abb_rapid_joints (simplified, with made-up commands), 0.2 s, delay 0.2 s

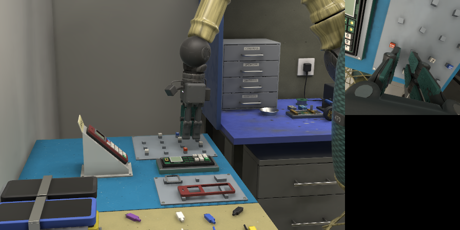R joints 154 12 11 132 -37 -26 33, 557 -188 55, 5 1 -100, 10 -100 0, 21. Torso joints 525. Camera 754 1124 440, -11 -96 -25, -99 11 0
MoveAbsJ [154.3,11.8,11.1,131.7,-37.0,-25.9,32.7], v10, fine, tool0;
g_MoveTo 21.0;
Set_torso [525.0];

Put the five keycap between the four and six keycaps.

MoveAbsJ [156.6,16.5,3.9,134.0,-43.0,-24.1,27.7], v150, fine, tool0;
